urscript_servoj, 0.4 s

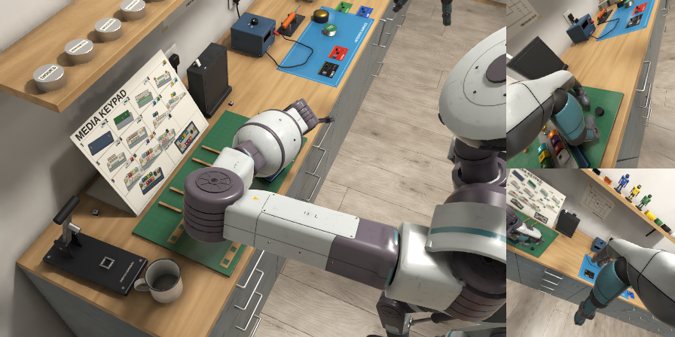R joints 102 132 -48 130 111 -70 12, 327 -561 405, 0 0 -100, 100 -9 0, 119, tips 21 -14 152, 30 130 154, 6 130 155. L joints 117 11 -107 108 49 -56 71, 596 -251 33, 0 0 -100, -73 68 0, 13, tips 24 -35 133, 26 -82 135, 9 -54 93. Torso joints 445. Camera 262 696 1097, 27 -58 -77, -90 -43 1
servoj([1.7775, 2.2956, -0.8327, 2.2706, 1.9389, -1.2202, 0.2081]) # right
rq_move(0) # right
set_thumb([0.021, -0.014, 0.152]) # right
set_index([0.030, 0.130, 0.154]) # right
set_middle([0.006, 0.130, 0.155]) # right
servoj([2.0430, 0.1880, -1.8645, 1.8825, 0.8570, -0.9861, 1.2317]) # left
rq_move(227) # left
set_thumb([0.024, -0.035, 0.133]) # left
set_index([0.026, -0.082, 0.135]) # left
set_middle([0.009, -0.054, 0.093]) # left
set_torso([0.445])

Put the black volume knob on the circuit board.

servoj([1.7770, 2.2954, -0.8313, 2.2716, 1.9388, -1.2205, 0.2096]) # right
servoj([2.0040, 0.1636, -1.8730, 1.8747, 0.8088, -0.9998, 1.2601]) # left
rq_move(226) # left
set_index([0.025, -0.082, 0.135]) # left
